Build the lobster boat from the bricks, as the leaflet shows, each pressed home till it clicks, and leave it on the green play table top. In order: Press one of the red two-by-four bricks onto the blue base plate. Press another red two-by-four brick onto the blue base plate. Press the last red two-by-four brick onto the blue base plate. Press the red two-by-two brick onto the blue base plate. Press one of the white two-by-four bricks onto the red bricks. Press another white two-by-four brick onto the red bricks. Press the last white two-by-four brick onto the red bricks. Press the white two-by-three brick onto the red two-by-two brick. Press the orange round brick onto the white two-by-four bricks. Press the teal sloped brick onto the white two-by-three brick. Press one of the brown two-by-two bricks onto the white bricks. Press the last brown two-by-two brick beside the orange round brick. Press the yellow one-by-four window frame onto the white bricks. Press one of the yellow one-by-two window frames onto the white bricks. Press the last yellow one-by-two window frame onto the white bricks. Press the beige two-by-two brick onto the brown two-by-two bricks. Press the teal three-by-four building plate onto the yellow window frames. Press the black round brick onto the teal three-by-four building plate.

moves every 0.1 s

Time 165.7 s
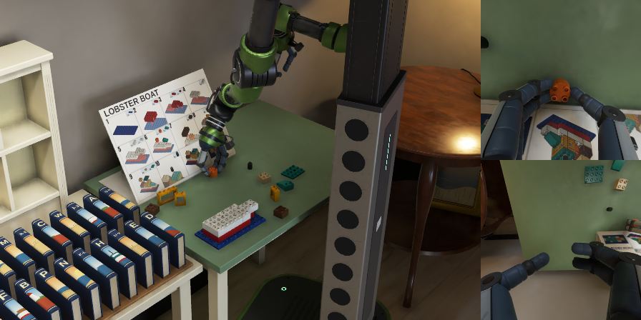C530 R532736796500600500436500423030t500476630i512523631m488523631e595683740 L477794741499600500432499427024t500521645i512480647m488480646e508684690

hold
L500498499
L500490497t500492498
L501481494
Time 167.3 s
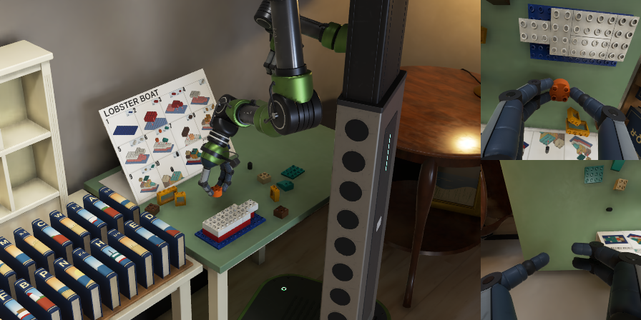C530 R532736796500600500436500423030t500476630i512523631m488523631e595683740 L483778687502600502431503428024t500521645i512480647m488480646e531686633

L512493429
L512497437501500500500
L510504453
L508511468
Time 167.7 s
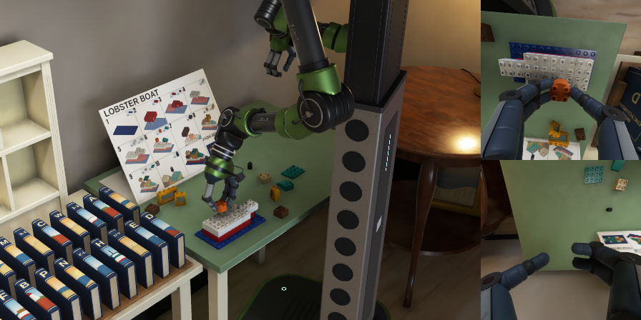C530 R532736796500600500436500423030t500476630i512523631m488523631e595683740 L486777668502600503431504428024t500521645i512480647m488480646e548679625

L504511482
L502509491
hold
L500502499
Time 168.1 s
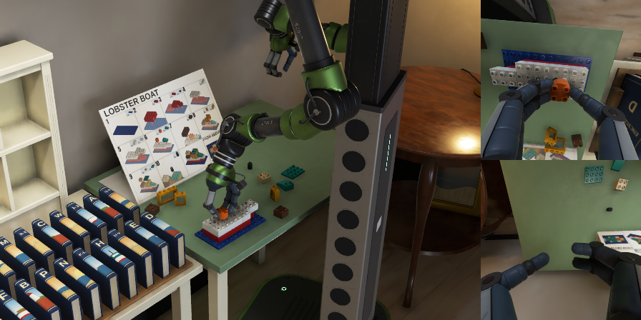C530 R532736796500600500436500423030t500476630i512523631m488523631e595683740 L487780665502600503431503428024t500521645i512480647m488480646e552678626

hold
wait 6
L500500501
hold
hold
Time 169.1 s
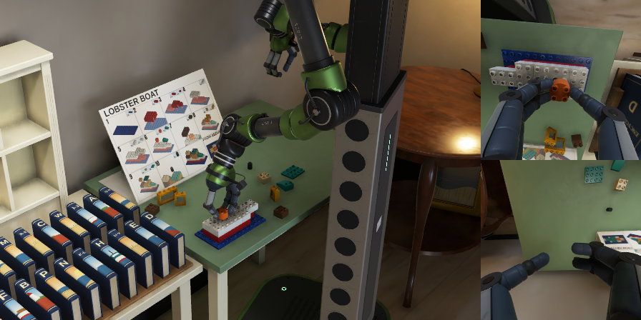C530 R532736796500600500436500423030t500476630i512523631m488523631e595683740 L487780665502600503431503428024t500521645i512480647m488480646e551678626

hold
L500503501500499499500t500489496i500511496m500509497
L501505502499498499500t500480492i500518493m500516494
L501506502t500471486i500526489m500524490
Lt500471486i500526489
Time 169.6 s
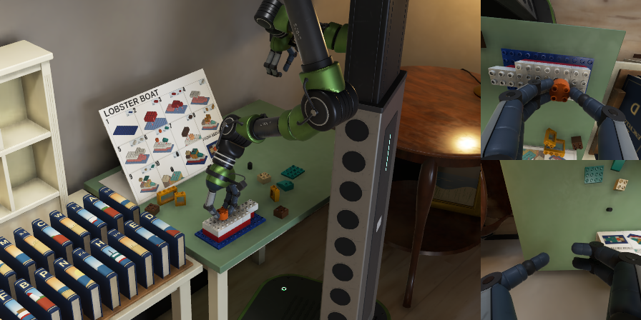C530 R532736796500600500436500423030t500476630i512523631m488523631e595683740 L487781665503600502432503427022t500520645i512481647m488481646e550679626

hold
hold
hold
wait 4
L500500499500499499500
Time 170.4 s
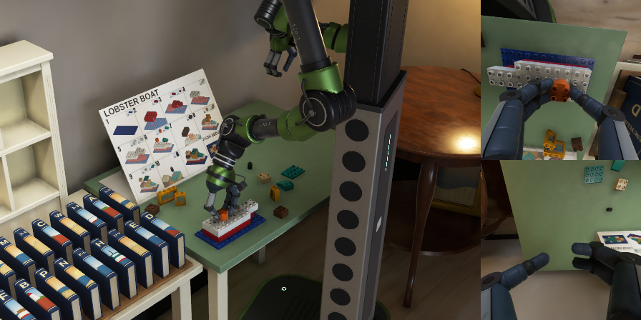C530 R532736796500600500436500423030t500476630i512523631m488523631e595683740 L487781665503600502432503427022t500520644i512481647m488481646e549679626

L500501498
hold
L501501499500499500500
L501502500
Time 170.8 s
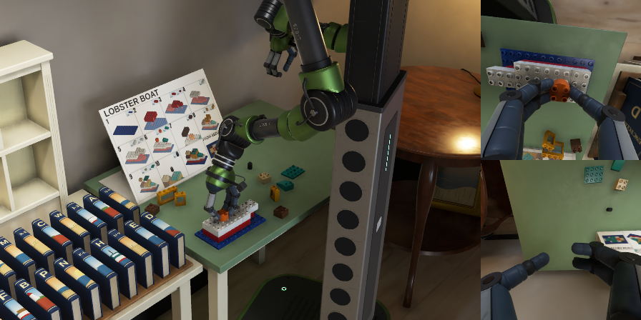C530 R532736796500600500436500423030t500476630i512523631m488523631e595683740 L487782665504600502433504426022t500520644i512481647m488481646e550679627

L501503500
L500505500
L500507500
L500510500
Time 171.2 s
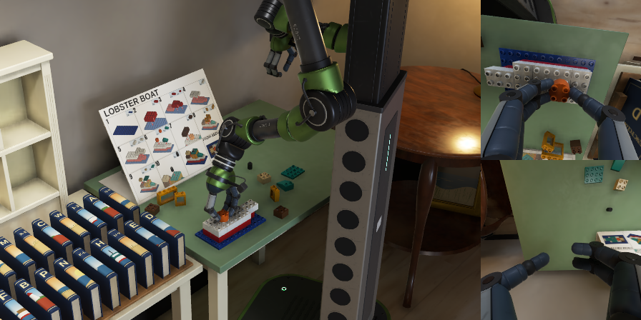C530 R532736796500600500436500423030t500476630i512523631m488523631e595683740 L487783665504600502433504426022t500519644i512481646m488481646e549680627

L501512499
L501511499
hold
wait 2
L500502500
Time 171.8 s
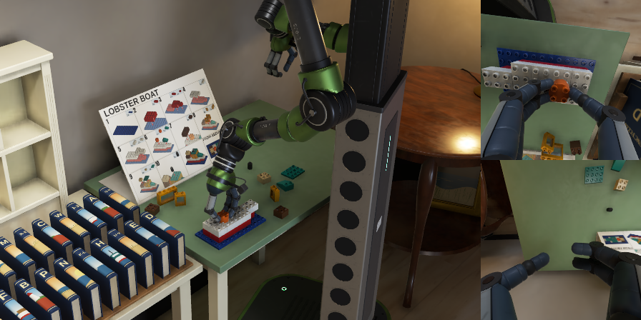C530 R532736796500600500436500423030t500476630i512523631m488523631e595683740 L487783665503600502433503426021t500519644i512481646m488481646e549680628

L500497500t500478491i500519493m500518494
L500495500t500492497i500507498m500506498
Lt500501500i500499500m500499500
Lt500502500i500498500m500498500
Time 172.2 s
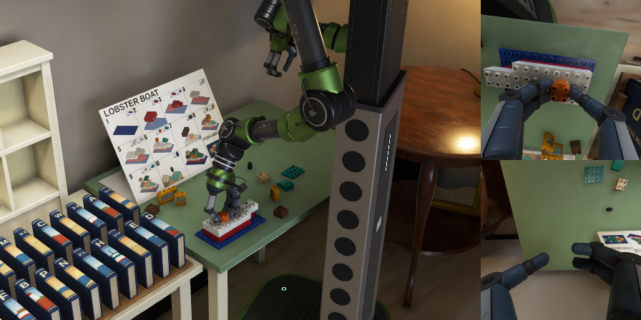C530 R532736796500600500436500423030t500476630i512523631m488523631e595683740 L487783665504600502433504426024t500521644i512480647m488479646e550680627

Lt500503500i500497500m500497500
Lt500503500i500497500m500497500
Lt500508501i500492500m500493500
hold
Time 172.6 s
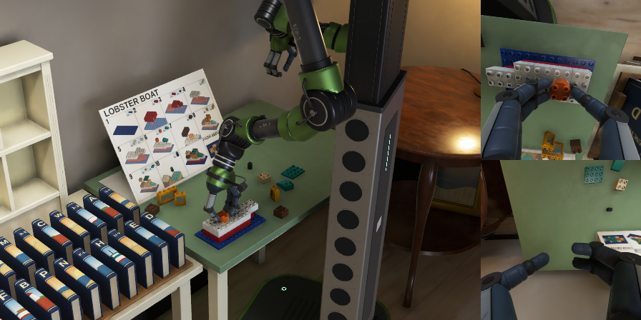C530 R532736796500600500436500423030t500476630i512523631m488523631e595683740 L487782665504600502433504426033t500525645i512475647m488475647e550679627

Lt500505501i500495500
hold
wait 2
Rt500498502i500502502m500502502
Rt500487511i500513510m500513510
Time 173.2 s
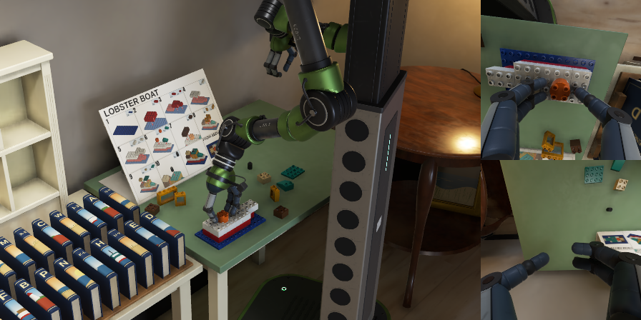C530 R532736796500600500436500423032t500475631i512524632m488524632e595683740 L487782665504600502433504426042t500530646i512471647m488471647e550679627

Rt500468517i500531517m500531517
Rt500458514i500539514m500539514
Rt500464505i500534506m500534506
hold
